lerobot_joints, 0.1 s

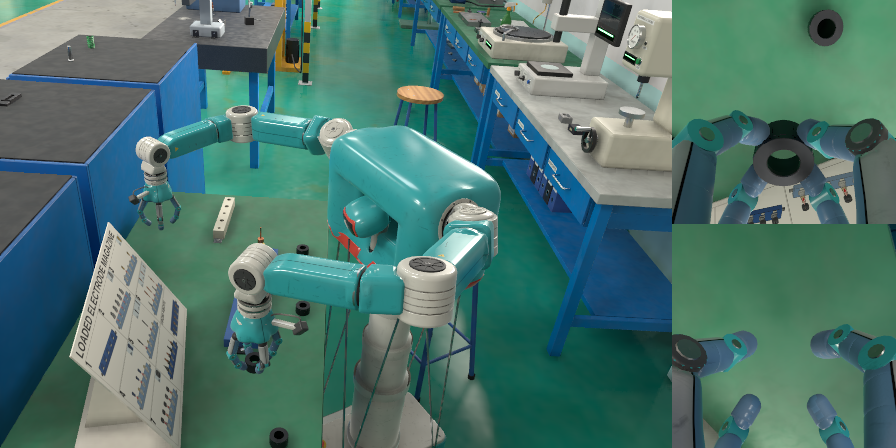R joints 59 71 -57 78 -92 87 -59, 506 -470 76, 0 1 -100, -22 -98 -1, 50, tips 0 -32 123, 31 0 123, 0 32 123, -32 0 123. L joints 91 57 -83 89 -79 83 140, 513 239 154, 0 -1 -100, 0 100 -1, 29, tips 0 21 123, 21 0 122, 0 -22 123, -21 0 123. Torso joints 452. Base. Camera 820 982 936, -46 -73 -51, -87 50 7
{"right_j1.pos": 58.9, "right_j2.pos": 71.3, "right_j3.pos": -56.6, "right_j4.pos": 78.0, "right_j5.pos": -92.3, "right_j6.pos": 86.5, "right_j7.pos": -59.3, "right_grip.pos": 39, "right_thumb_x.pos": 0.0, "right_thumb_y.pos": -31.6, "right_thumb_z.pos": 123.3, "right_index_x.pos": 31.2, "right_index_y.pos": 0.0, "right_index_z.pos": 122.8, "right_middle_x.pos": 0.0, "right_middle_y.pos": 31.6, "right_middle_z.pos": 122.7, "right_ring_x.pos": -31.7, "right_ring_y.pos": 0.0, "right_ring_z.pos": 122.8, "left_j1.pos": 91.3, "left_j2.pos": 56.6, "left_j3.pos": -83.1, "left_j4.pos": 89.0, "left_j5.pos": -78.8, "left_j6.pos": 83.3, "left_j7.pos": 140.2, "left_grip.pos": 23, "left_thumb_x.pos": 0.0, "left_thumb_y.pos": 20.6, "left_thumb_z.pos": 122.8, "left_index_x.pos": 21.3, "left_index_y.pos": 0.0, "left_index_z.pos": 122.0, "left_middle_x.pos": 0.0, "left_middle_y.pos": -21.8, "left_middle_z.pos": 122.8, "left_ring_x.pos": -21.2, "left_ring_y.pos": 0.0, "left_ring_z.pos": 122.9, "t1.pos": 452.2, "forward.pos": 0.0, "left.pos": 0.0, "turn_left.pos": 0.0}

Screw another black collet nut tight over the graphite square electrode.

{"right_j1.pos": 58.9, "right_j2.pos": 71.4, "right_j3.pos": -56.6, "right_j4.pos": 78.1, "right_j5.pos": -92.2, "right_j6.pos": 86.6, "right_j7.pos": -59.8, "right_grip.pos": 39, "right_thumb_x.pos": 0.0, "right_thumb_y.pos": -31.7, "right_thumb_z.pos": 123.3, "right_index_x.pos": 31.6, "right_index_y.pos": 0.0, "right_index_z.pos": 122.6, "right_middle_x.pos": 0.0, "right_middle_y.pos": 31.7, "right_middle_z.pos": 122.6, "right_ring_x.pos": -31.7, "right_ring_y.pos": 0.0, "right_ring_z.pos": 122.2, "left_j1.pos": 91.3, "left_j2.pos": 56.7, "left_j3.pos": -83.1, "left_j4.pos": 89.0, "left_j5.pos": -78.7, "left_j6.pos": 83.3, "left_j7.pos": 140.3, "left_grip.pos": 11, "left_thumb_x.pos": -1.0, "left_thumb_y.pos": 1.6, "left_thumb_z.pos": 112.9, "left_index_x.pos": -1.7, "left_index_y.pos": 0.0, "left_index_z.pos": 109.0, "left_middle_x.pos": -6.0, "left_middle_y.pos": 5.2, "left_middle_z.pos": 107.8, "left_ring_x.pos": 6.8, "left_ring_y.pos": 0.0, "left_ring_z.pos": 105.9, "t1.pos": 452.2, "forward.pos": 0.0, "left.pos": -0.1, "turn_left.pos": 0.0}
